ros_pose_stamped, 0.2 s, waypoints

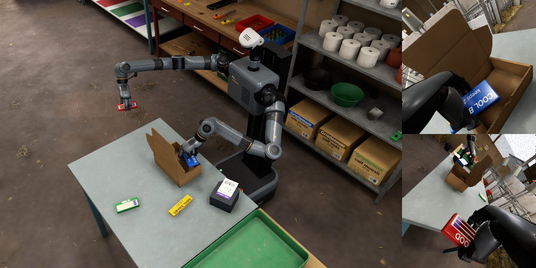R 695 -399 168, 15 -4 -99, 26 97 0, 50, tips 17 15 124, 27 82 125, 6 82 124, -14 43 57. L 585 150 142, -1 0 -100, -98 20 1, 53, tips 17 -12 124, 27 -82 125, 6 -81 124, -14 -43 57. Base. Camera 1177 1165 1450, -39 -60 -70, -83 55 0
right_pose: {position: {x: 0.6947, y: -0.3993, z: 0.1682}, orientation: {x: 0.131, y: 0.988, z: -0.009, w: 0.080}}
right_gripper: {position: 0.0500}
right_thumb: {thumb_x: 0.0171, thumb_y: 0.0152, thumb_z: 0.1236}
right_index: {index_x: 0.0267, index_y: 0.0819, index_z: 0.1246}
right_middle: {middle_x: 0.0056, middle_y: 0.0815, middle_z: 0.1244}
right_ring: {ring_x: -0.0135, ring_y: 0.0427, ring_z: 0.0568}
left_pose: {position: {x: 0.5849, y: 0.1498, z: 0.1418}, orientation: {x: 0.631, y: -0.776, z: -0.004, w: 0.005}}
left_gripper: {position: 0.0534}
left_thumb: {thumb_x: 0.0168, thumb_y: -0.0117, thumb_z: 0.1239}
left_index: {index_x: 0.0267, index_y: -0.0819, index_z: 0.1249}
left_middle: {middle_x: 0.0056, middle_y: -0.0812, middle_z: 0.1244}
left_ring: {ring_x: -0.0136, ring_y: -0.0432, ring_z: 0.0567}
base: {forward: 0.0000, left: 0.0000, turn_left: 0.000}

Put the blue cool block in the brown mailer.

right_pose: {position: {x: 0.6939, y: -0.3988, z: 0.1691}, orientation: {x: 0.131, y: 0.988, z: -0.009, w: 0.080}}
right_gripper: {position: 0.0350}
right_thumb: {thumb_x: 0.0185, thumb_y: 0.0263, thumb_z: 0.1224}
right_index: {index_x: 0.0264, index_y: 0.0763, index_z: 0.1245}
right_middle: {middle_x: 0.0056, middle_y: 0.0755, middle_z: 0.1233}
right_ring: {ring_x: -0.0135, ring_y: 0.0428, ring_z: 0.0568}
left_pose: {position: {x: 0.6131, y: 0.1036, z: 0.1266}, orientation: {x: 0.712, y: -0.703, z: -0.002, w: 0.002}}
left_gripper: {position: 0.0385}
left_thumb: {thumb_x: 0.0176, thumb_y: -0.0238, thumb_z: 0.1229}
left_index: {index_x: 0.0269, index_y: -0.0772, index_z: 0.1247}
left_middle: {middle_x: 0.0056, middle_y: -0.0736, middle_z: 0.1228}
left_ring: {ring_x: -0.0135, ring_y: -0.0433, ring_z: 0.0567}
